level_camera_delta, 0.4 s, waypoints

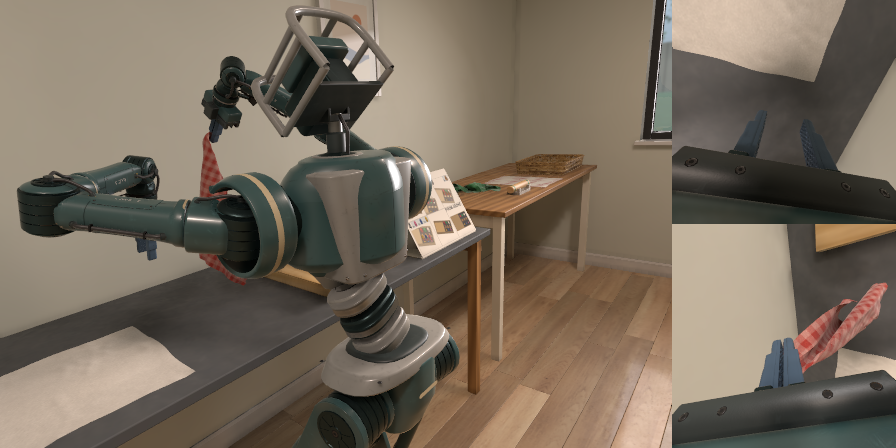R -350 41 1254, -47 76 45, 62 64 -45, 2. L -493 297 1032, -15 98 14, -72 -21 67, 44. Base. Camera 1336, -2 25 97, 100 8 0

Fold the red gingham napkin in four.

R500484482502500503503 L520535481495500495500 B500500500
